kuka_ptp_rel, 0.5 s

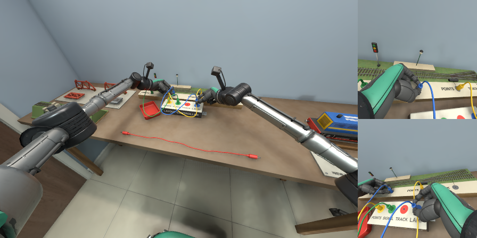R joints 76 21 -65 78 47 -44 85, 682 73 71, 8 76 -64, 98 -18 -8, 0, tips 12 36 124, 22 56 125, 6 45 65, -10 43 58, -21 41 52. L joints 84 34 -69 39 116 -43 10, 769 233 51, 9 -76 -64, -98 -17 6, 0, tips 10 -38 123, 16 -58 126, 7 -45 63, -10 -43 56, -22 -42 51. Torso joints 170. Base. Head 15 31. Camera 183 23 417, 70 22 -68, 25 -97 -6

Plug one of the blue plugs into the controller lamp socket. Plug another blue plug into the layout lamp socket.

R: PTP_REL {A1 -1.24, A2 -0.27, A3 -0.23, A4 -0.73, A5 -0.87, A6 1.27, A7 -0.13}
R: SET_thumb({thumb_x 4.7, thumb_y 15.3, thumb_z -13.3})
R: SET_index({index_x 3.8, index_y -13.9, index_z -13.6})
R: SET_middle({middle_x 1.1, middle_y 0.0, middle_z -2.3})
R: SET_ring({ring_x 0.1, ring_y -0.2, ring_z -1.0})
R: SET_little({little_x -0.3, little_y 1.0, little_z -0.4})
L: PTP_REL {A1 0.09, A2 -0.44, A3 0.14, A4 -0.84, A5 0.14, A6 -0.26, A7 -0.45}
